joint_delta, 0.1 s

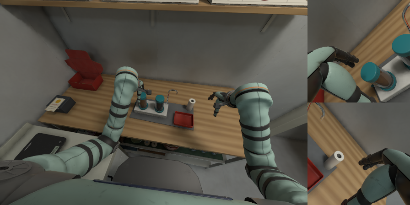R joints 21 29 -2 133 79 -140 80, 414 -250 254, 0 0 -100, 100 0 0, 81, tips 13 -10 103, 18 89 104, 3 90 105. L joints 31 1 -12 121 55 -147 78, 452 118 256, 0 0 -100, -100 0 0, 81, tips 13 10 103, 18 -89 104, 3 -90 105. Torso joints 344. Base. Head 6 50. Camera 89 7 667, 61 7 -79, 10 -99 0

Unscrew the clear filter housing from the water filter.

R501499499499498500500500 L512574479477541579474500t500495501i500505501m500505500 B500500500
